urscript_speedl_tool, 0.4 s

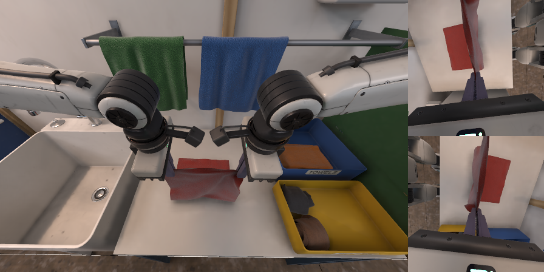R 108 350 203, 0 99 17, 2 -17 99, 4. L -97 351 206, 0 99 17, -3 17 -99, 3. Base. Head 0 45. Camera 1358, 0 71 71, 100 0 0

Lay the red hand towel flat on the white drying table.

speedl(in_tool([0.000, -0.101, 0.064, 0.25, 0.00, 0.00]), a=5) # right
rq_move(255) # right
speedl(in_tool([0.001, 0.101, 0.061, -0.27, 0.01, -0.01]), a=5) # left
rq_move(255) # left
set_base([0.000, 0.000, 0.000])
set_head([0.00, 0.00])
